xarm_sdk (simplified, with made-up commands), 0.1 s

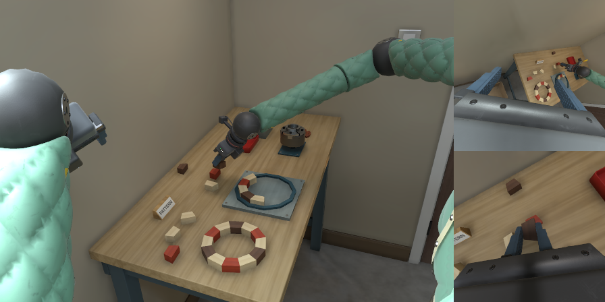R 848 -384 902, 60 -8 -80, -13 -99 0, 27. L 711 255 1271, 57 -49 -66, -39 -87 31, 110. Base. Camera 227 547 1539, 47 -75 -47, -86 -51 -5
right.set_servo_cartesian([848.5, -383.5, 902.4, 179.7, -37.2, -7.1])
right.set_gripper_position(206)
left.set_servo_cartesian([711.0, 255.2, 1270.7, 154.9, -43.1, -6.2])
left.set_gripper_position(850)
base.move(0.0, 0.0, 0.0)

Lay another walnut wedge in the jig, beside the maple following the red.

right.set_servo_cartesian([819.2, -393.8, 906.6, 179.8, -37.2, 2.3])
right.set_gripper_position(129)
left.set_servo_cartesian([710.8, 255.0, 1270.8, 154.9, -43.1, -6.2])
base.move(-0.1, 0.0, 0.0)
